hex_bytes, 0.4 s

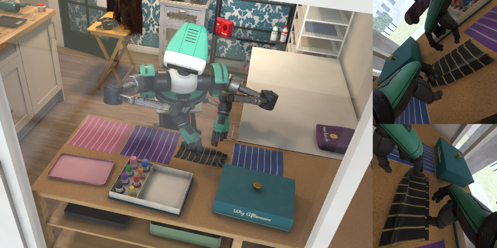R 104 1129 1340, 0 100 5, 76 3 -64, 46, tips 15 16 124, 24 77 125, 7 77 125, -10 40 66, -22 39 59. L 224 1131 1419, 0 100 1, 22 -1 97, 37, tips 15 -21 124, 24 -73 125, 7 -73 125, -10 -41 66, -21 -39 59. Base. Camera 1993, 4 59 81, 100 -7 0

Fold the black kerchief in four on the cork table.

88393193D8338175C485380080080080080080080080080080080080080080080095E7FF8568CB7E86D99718008008008008008008008008008008008007F2800803800800800
